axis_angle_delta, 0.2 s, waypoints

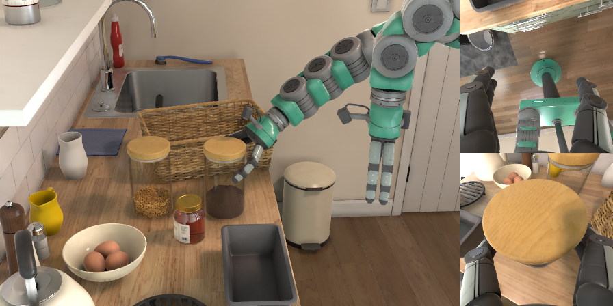R 822 -113 125, 70 42 -58, 52 -86 0, 103, tips 0 -60 148, 12 60 149, -12 60 149. L 520 120 244, 0 0 -100, -14 -99 0, 126, tips 0 75 145, 12 -74 147, -12 -74 147. Camera 717 1039 745, 8 -89 -45, -100 -9 0

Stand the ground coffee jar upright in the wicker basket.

right position: 0.3 0.2 -0.2; rotation: 0.08 -0.86 -0.50 0.4; gripper: 11.5; thumb: 0.0 -0.7 -0.3; index: 0.0 0.5 -0.2; middle: 0.0 0.5 -0.2
left position: 0.0 0.0 0.0
